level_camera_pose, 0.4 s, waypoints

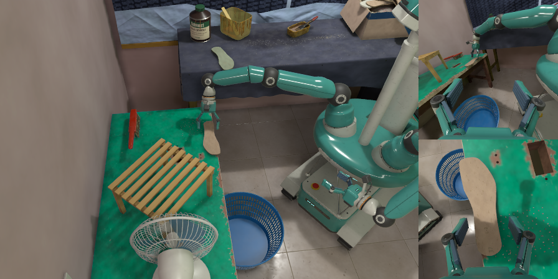R -17 1200 1171, -2 87 -50, -100 0 5, 80. L 472 1090 784, -60 7 80, 78 27 56, 96. Camera 1752, -1 74 67, 100 1 0
R496800543498587450400500505080 L618772446440507580578527556096

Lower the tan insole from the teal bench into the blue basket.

R496803543497587450400500506060
